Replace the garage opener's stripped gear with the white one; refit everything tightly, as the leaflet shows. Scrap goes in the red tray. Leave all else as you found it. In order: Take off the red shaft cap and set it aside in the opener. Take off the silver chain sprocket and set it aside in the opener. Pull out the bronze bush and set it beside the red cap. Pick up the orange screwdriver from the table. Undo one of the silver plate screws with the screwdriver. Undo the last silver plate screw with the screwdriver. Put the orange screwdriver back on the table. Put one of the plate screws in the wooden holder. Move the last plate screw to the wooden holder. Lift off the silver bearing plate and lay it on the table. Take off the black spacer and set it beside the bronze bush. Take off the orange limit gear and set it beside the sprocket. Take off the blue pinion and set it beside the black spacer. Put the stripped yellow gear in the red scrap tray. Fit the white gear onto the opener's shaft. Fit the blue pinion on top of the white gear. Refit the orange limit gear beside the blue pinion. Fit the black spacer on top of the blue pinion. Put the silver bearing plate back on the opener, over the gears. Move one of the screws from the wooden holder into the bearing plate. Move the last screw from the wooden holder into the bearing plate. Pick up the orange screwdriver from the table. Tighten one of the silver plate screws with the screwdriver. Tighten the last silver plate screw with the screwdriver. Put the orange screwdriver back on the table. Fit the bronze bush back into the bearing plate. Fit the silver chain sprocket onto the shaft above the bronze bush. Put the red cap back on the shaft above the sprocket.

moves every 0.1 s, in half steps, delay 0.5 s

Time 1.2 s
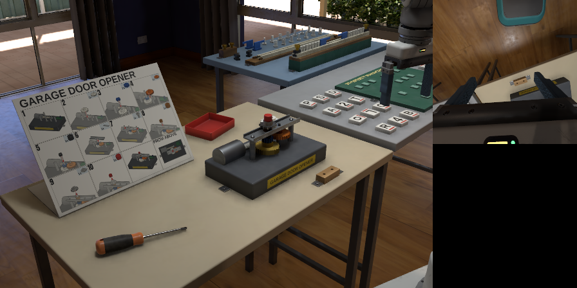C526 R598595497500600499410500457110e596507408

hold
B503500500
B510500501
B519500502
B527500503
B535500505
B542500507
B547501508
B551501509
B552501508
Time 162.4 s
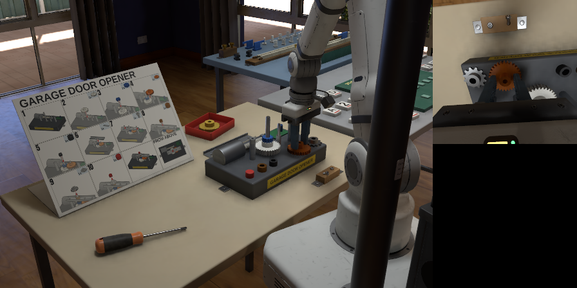C526 R549644541500600500427500432032e562514483

hold
hold
hold
R500500500500500500492
hold
hold
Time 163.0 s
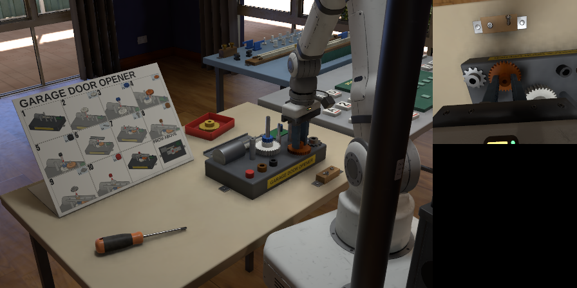C526 R549644541500600500427500432021e562514483

R501488498
R500472500
R492450502
R485432506
R478428511
R473436515
R460452523
R449466526
R456490521
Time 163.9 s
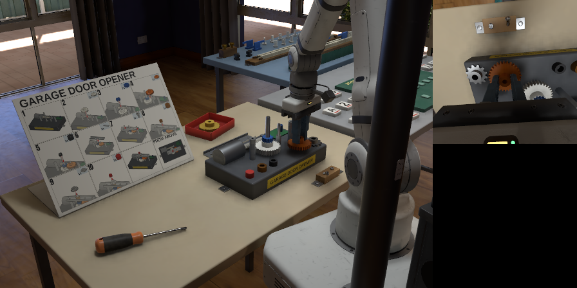C526 R548637541500600500427500432021e563511476

R472508514
R487510507
hold
hold
hold
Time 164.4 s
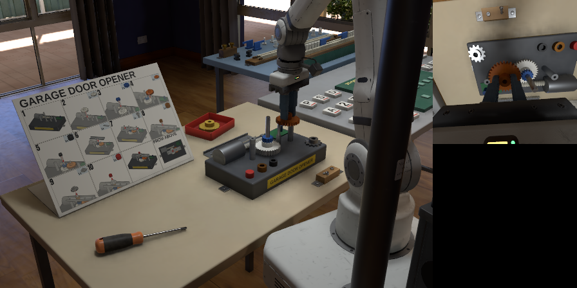C526 R538623547501600500427500432021e561511475

R500504500
R500508500
R500512500
R500518500
R500532500
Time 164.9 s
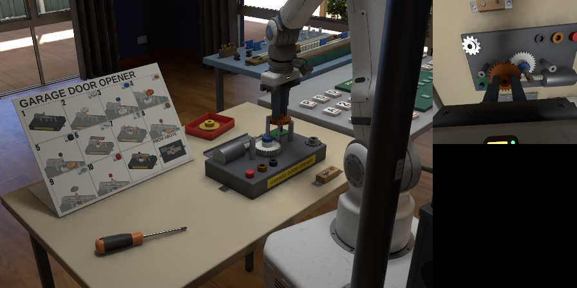C526 R535625548500600500427500432021e560512476

R500546500
R500540500
R500524500
R500510500
hold
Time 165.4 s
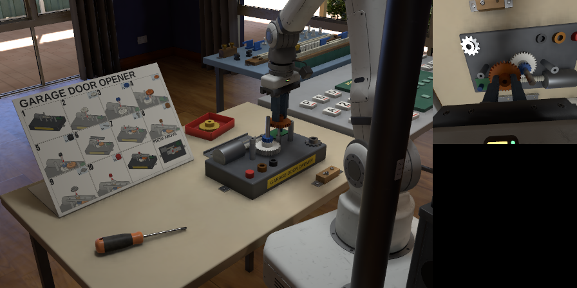C526 R535628548500600500427500432021e559513479

hold
R500500500500500500511
hold
hold
hold
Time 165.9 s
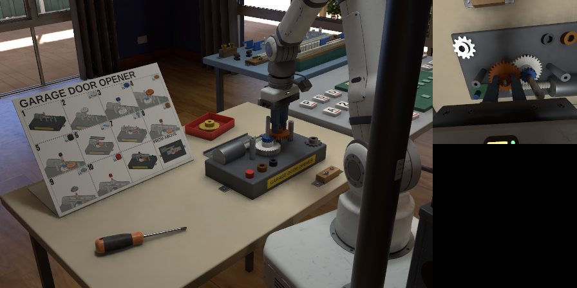C526 R535636548500600500427500432021e558514483

R500498500
R500484500
R503468499
R507460492500500500503
R509462484
R513482468
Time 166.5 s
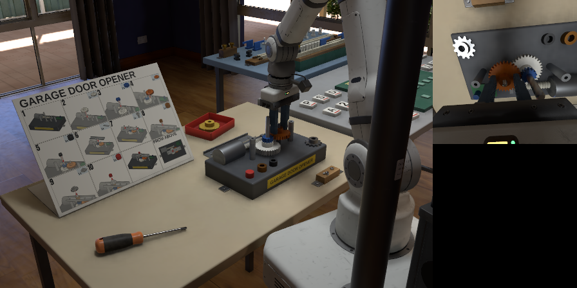C526 R535636548500600500427500432032e558514483

R511504451
R496522434
R476530420
R465536419
R463540427
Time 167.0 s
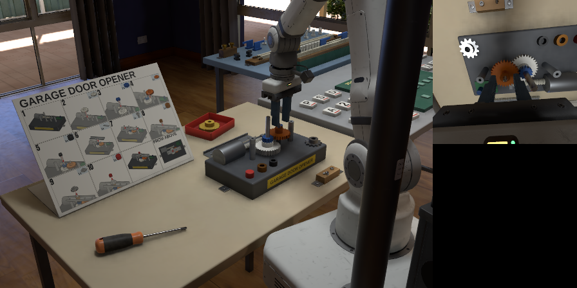C526 R537628546500600500427500432035e561511475

R470540447499500502500
R482536467
R493522484
hold
hold
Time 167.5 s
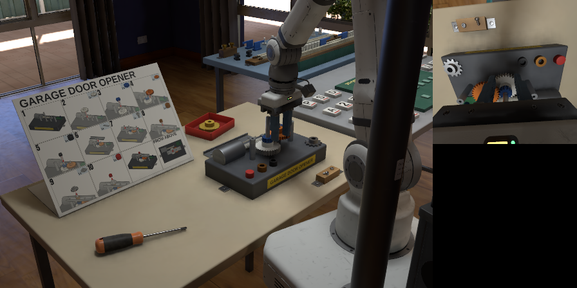C526 R532635527501600500427501432035e560509468

hold
R499512502
R499524502
R502528501
R502524501
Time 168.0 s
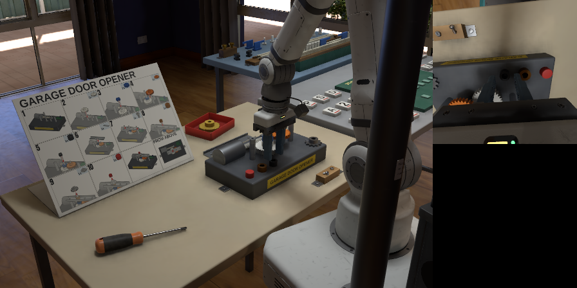C526 R529641521500600500427500432035e558510469

R500514500
R500506500
hold
R500498500500500500481
hold
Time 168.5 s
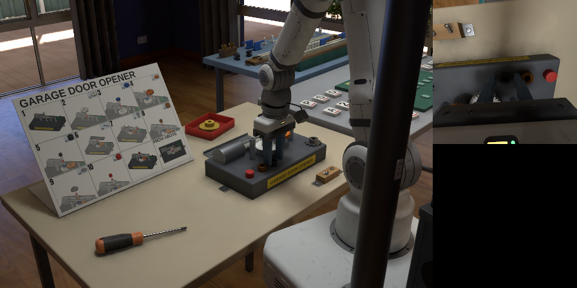C526 R529646521500600500427500432035e556511474

R500500500
hold
hold
hold
hold
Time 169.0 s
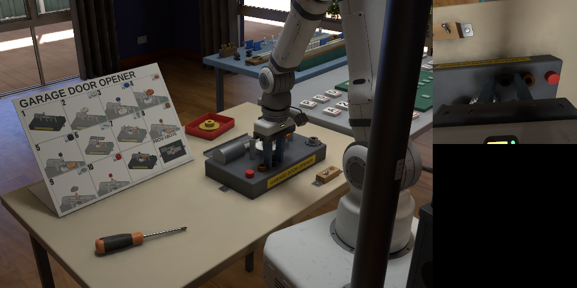C526 R529647521500600500427500432035e555512474

R500500500500500500492
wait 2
R500488500
R499472502
R499448511
R498428524
R499412538
R498408549
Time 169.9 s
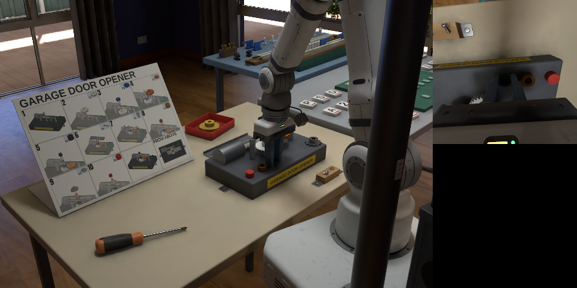C526 R529647521500600500427500432021e556511474

R495418559
R493436562
R492466552
R492494535
R497504517
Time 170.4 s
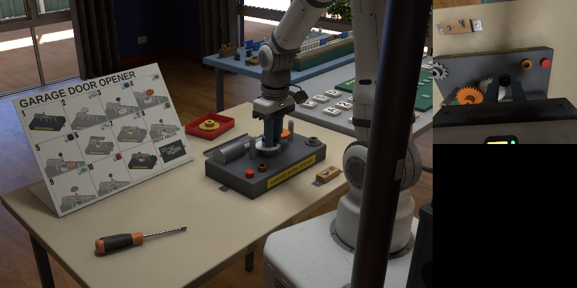C526 R529629527500600500427500432021e561509465

hold
R500500500
hold
hold
R500504500
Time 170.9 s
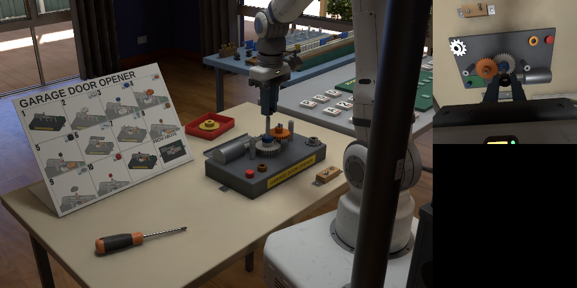C526 R527619540500600500427500432021e560510469

R500508500
R500512500
R500516500
R500532500
R500548500
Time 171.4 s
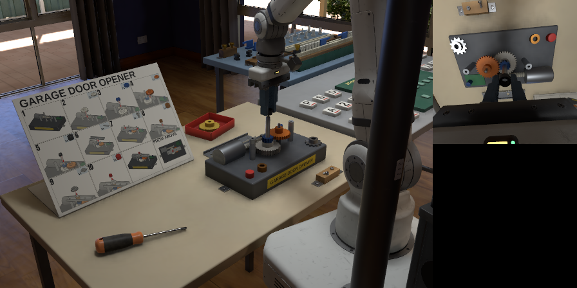C526 R527619540500600500427500432021e560510469

R500556500
R500554500
R500540500
R500524500
R500510500
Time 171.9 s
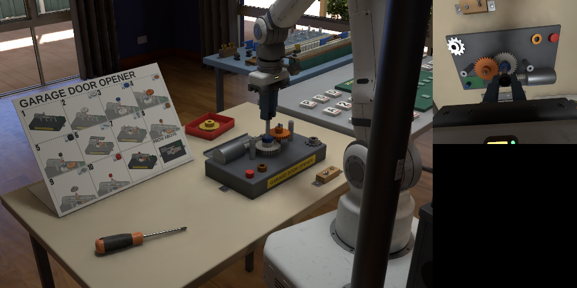C526 R527625540500600500427500432021e558511473

hold
hold
R500500500500500500513
hold
hold
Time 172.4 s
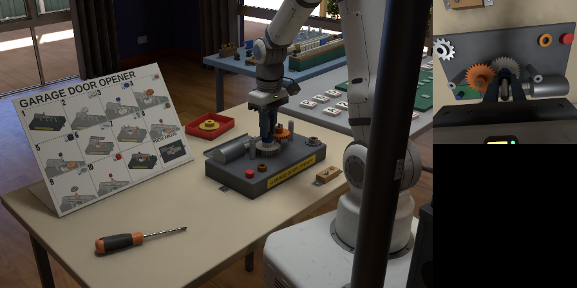C526 R527635540500600500427500432021e556513479

hold
hold
hold
R500492500
R500474500
R497464505500510500520
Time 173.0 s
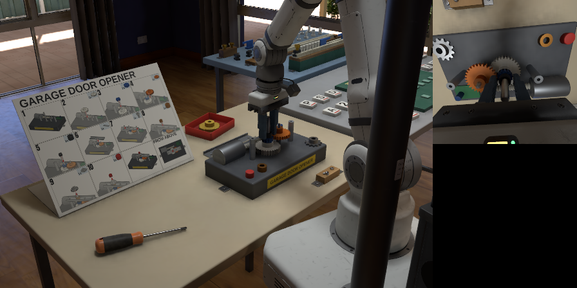C526 R527636540500600500427500432034e556513479

R490466515500526500500
R475484532500546500500
R459506553500564500500
R449526568500578500500
R447538571499584502500
R448548569499588502500
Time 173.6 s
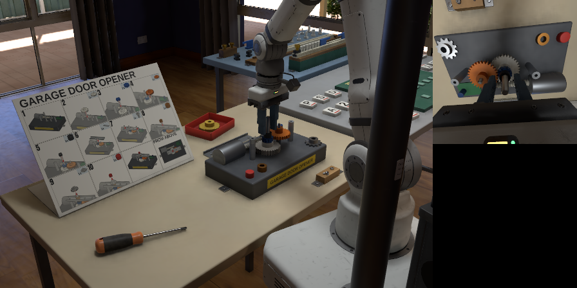C526 R526630541500600500423500436038e557512476

R451558564500588500500
R452564562502588501500
R453560563502586501500
R460550556501576503500
R472544537502560501500
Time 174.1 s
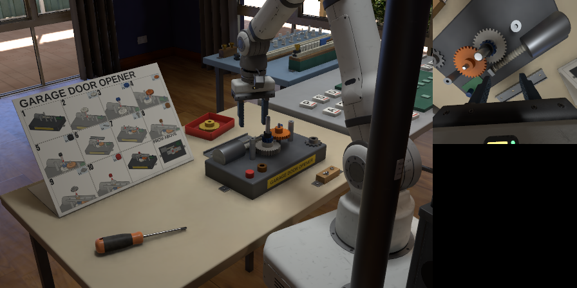C526 R515635556500600500400500496054e547521493

R487530520502538501500
hold
R499502502
R501498498500500500500
hold
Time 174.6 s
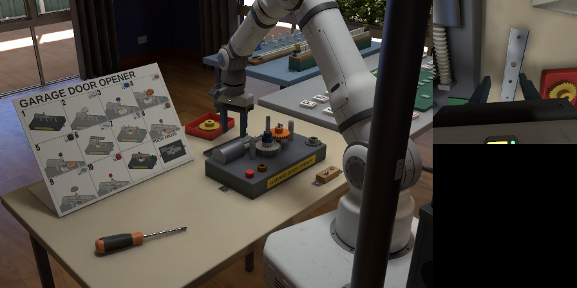C526 R503650572500600500424500566054e537535508

hold
hold
R500512500
R500526500
R500532500
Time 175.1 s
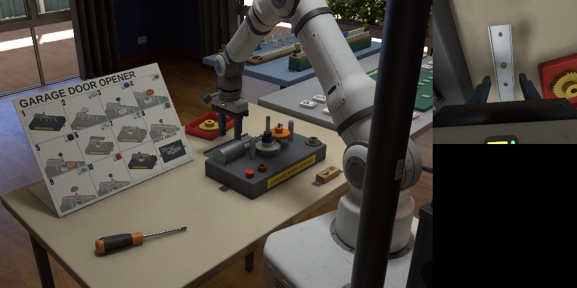C526 R502653574500600500433500574054e537536510

R500528500
R500516500
hold
R501500498
R501500498500500500479
hold
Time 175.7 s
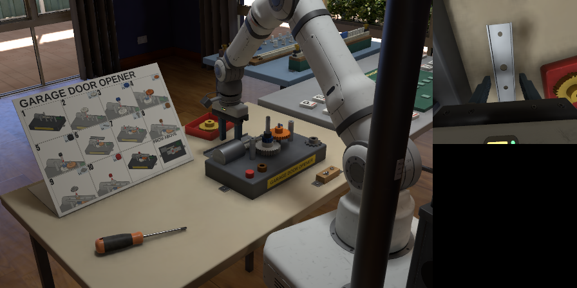C526 R502658574500600500433500574054e535539512

hold
hold
hold
hold
hold
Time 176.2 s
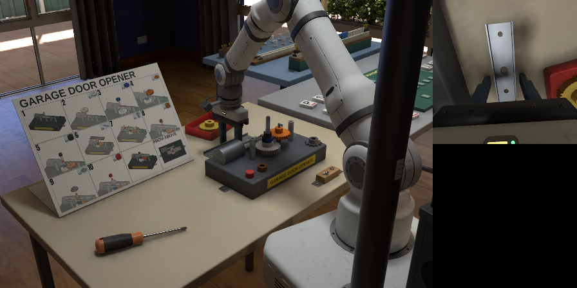C526 R502660574500600500433500574051e535539512

R500500500500500500490
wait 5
R500484500
R501466498
R510440490
R524422477
R540416461
R550422447
R551422448
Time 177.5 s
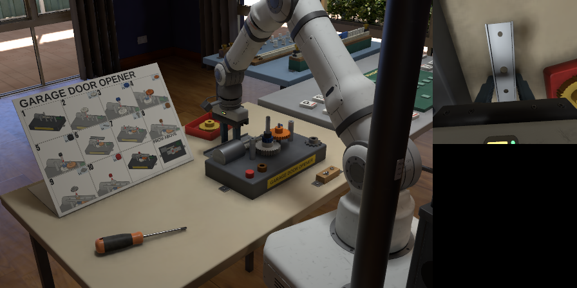C526 R502658574500600500433501574040e536538511

R549418452
R552422447
R555430439
R556440435
R555452439500498500500
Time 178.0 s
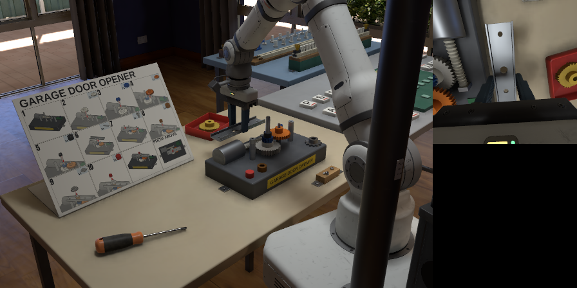C526 R511639565500600500433500574040e546523496

R543476451
R529496468
R514502487
R505500496
hold
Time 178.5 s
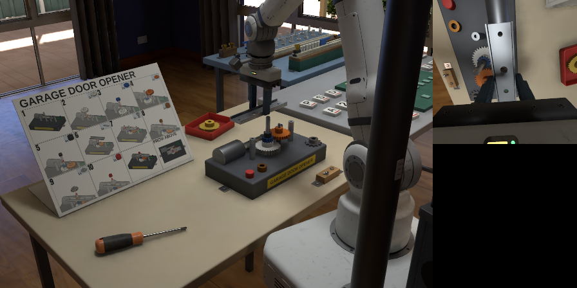C526 R525620550500600500432500574040e558511475

hold
R499502502
R500506500500502500500
R500510500
R500514500
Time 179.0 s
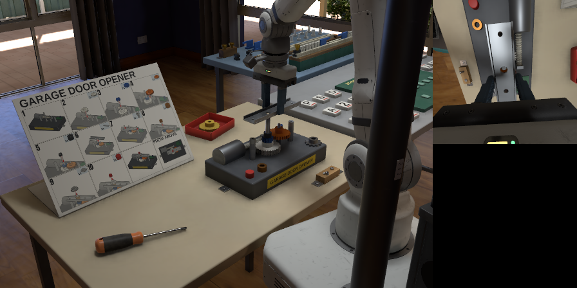C526 R530619544500600500432500573040e561510471

R500520500
R500526500
R500530500
R500528500
R500522500
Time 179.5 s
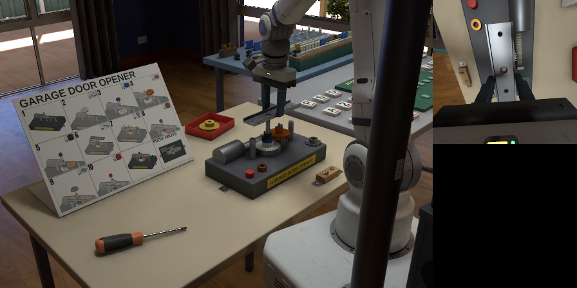C526 R530622544500600500433500574040e560510472

R500516500
R500516500
R500514500
R500508500
hold
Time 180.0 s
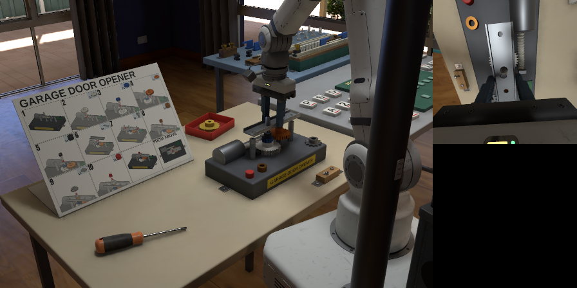C526 R530629544500600500432500574040e558512476

hold
R500498500
hold
hold
hold
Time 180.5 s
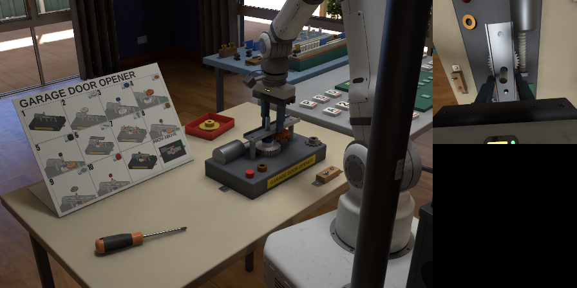C526 R530632544500600500433500574040e558512478

R500500500500500500514
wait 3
R500494500
R500480500
R504468497500494500467
R517464494500476500500
R536474488499458502500
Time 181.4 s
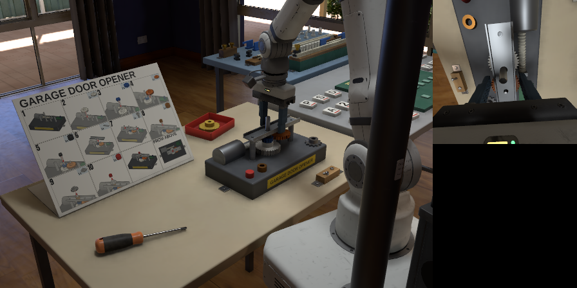C526 R530632544500600500433500574054e558512478

R563496478497438501500
R579518468497424501500
R578536454497416501500
R569546442497414498500
R557556433497414498500
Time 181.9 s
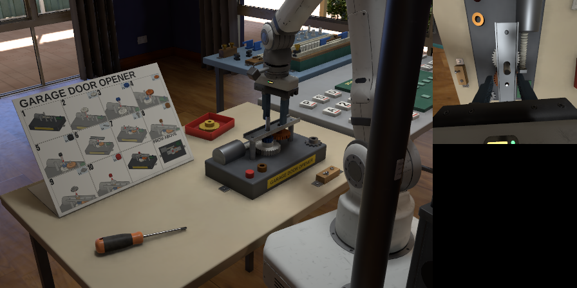C526 R534625542499600500421500562036e561510473

R553562433497412498500
R556566440497412496500
R553562454497420496500
R539554471497438496500
R522540485497458496500
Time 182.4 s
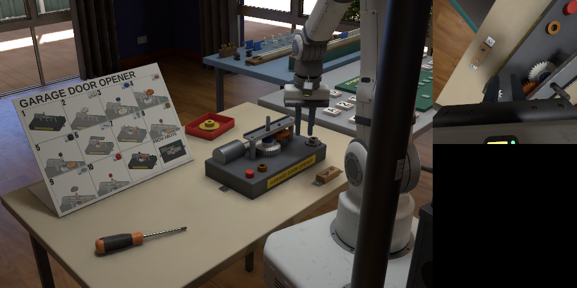C526 R553635529500600496400500491021e566509468

R509520496498480499500
R503504499
hold
hold
R500516500
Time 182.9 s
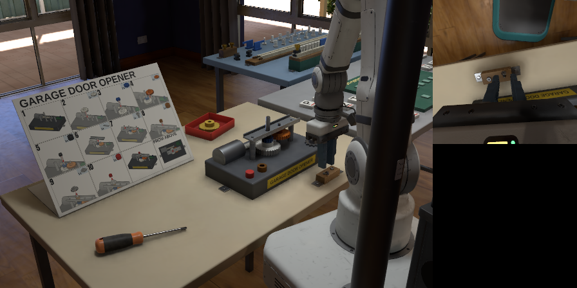C526 R564650518504600495425500434021e567510475

R501528498501500498488
R501522498
R500508500
hold
hold
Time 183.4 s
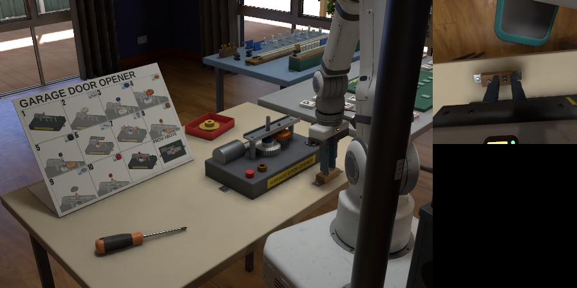C526 R564651518504600495427500432021e567511477

hold
R500498500492500493497
R500498500483500486500
R499498502476500477500
R499496502473500474500
R497496501473500474500
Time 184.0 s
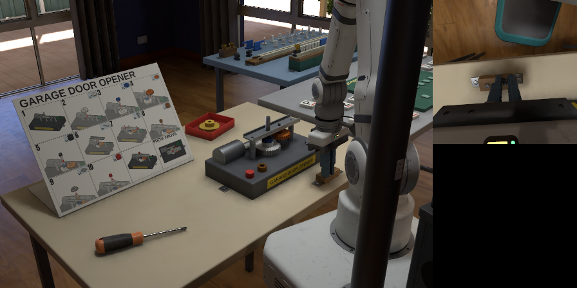C526 R564654518505600495427500432010e566512480

R497498501474500477500
R497500501482500483500
R496500503490500492500
R495502504503500504500
R494504506513500514500
